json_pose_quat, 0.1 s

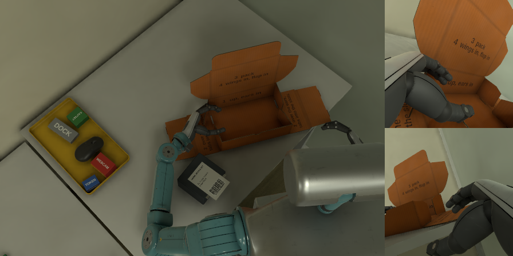R 397 -221 780, 25 94 -23, 87 -12 47, 71, tips 15 4 125, 21 89 125, 4 89 125. L 515 137 834, -1 -96 -28, -99 5 -14, 60, tips 26 -12 125, 21 -86 125, 7 -88 125. Base. Camera -79 329 2180, 40 -7 -92, -18 -98 -1
{"right": {"position": [0.397, -0.221, 0.780], "rotation": [0.244, -0.480, -0.618, -0.572], "gripper": 0.071, "thumb": [0.015, 0.004, 0.125], "index": [0.021, 0.089, 0.125], "middle": [0.004, 0.089, 0.125]}, "left": {"position": [0.515, 0.137, 0.834], "rotation": [0.395, 0.521, -0.607, 0.451], "gripper": 0.060, "thumb": [0.026, -0.012, 0.125], "index": [0.021, -0.086, 0.125], "middle": [0.007, -0.088, 0.125]}, "base": [0.000, 0.000, 0.000]}

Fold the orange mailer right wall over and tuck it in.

{"right": {"position": [0.398, -0.235, 0.736], "rotation": [0.224, -0.460, -0.579, -0.635], "index": [0.021, 0.090, 0.125], "middle": [0.004, 0.090, 0.126]}, "left": {"position": [0.513, 0.136, 0.822], "rotation": [0.402, 0.521, -0.605, 0.448], "gripper": 0.064, "thumb": [0.015, -0.008, 0.125], "middle": [0.004, -0.086, 0.125]}}
